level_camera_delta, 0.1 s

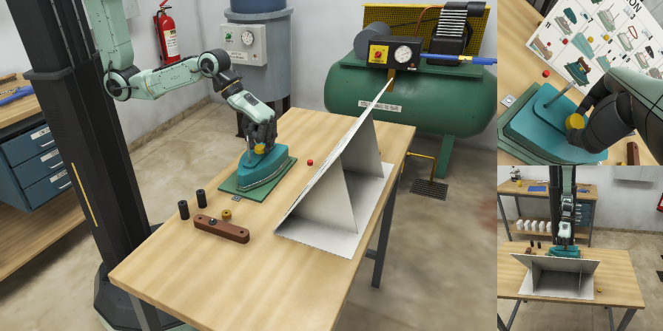R -3 518 918, -3 100 -7, 87 -1 -49, 14, tips 20 32 149, 20 78 150, 8 53 76, -14 52 67. Base. Camera 1433, -4 54 84, 100 7 0

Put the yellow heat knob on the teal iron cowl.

R500503500500500500486t500510497i502490497m500500500r500500500 B500500500
